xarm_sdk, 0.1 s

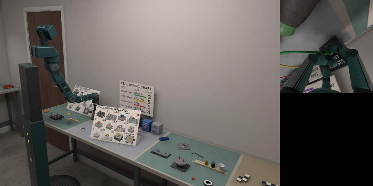R 586 -13 912, 62 2 -78, 70 43 57, 27, tips 0 22 125, 20 12 153, -17 10 153. Base. Camera -641 -1905 1805, 65 71 -28, 74 -67 3
arm.set_servo_cartesian([585.7, -12.5, 912.2, 144.2, 14.7, 110.9])
arm.set_gripper_position(155)
arm.move_thumb(0.0, 22.1, 124.6)
arm.move_index(20.1, 11.6, 152.6)
arm.move_middle(-17.2, 10.0, 152.7)
base.move(0.0, 0.0, 0.0)

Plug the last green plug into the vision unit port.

arm.set_servo_cartesian([580.8, -13.0, 911.6, 144.2, 14.7, 109.4])
arm.set_gripper_position(157)
arm.move_thumb(0.0, 21.6, 124.5)
arm.move_index(20.4, 11.6, 152.7)
arm.move_middle(-17.7, 10.3, 152.5)
base.move(-0.1, 0.0, 0.0)
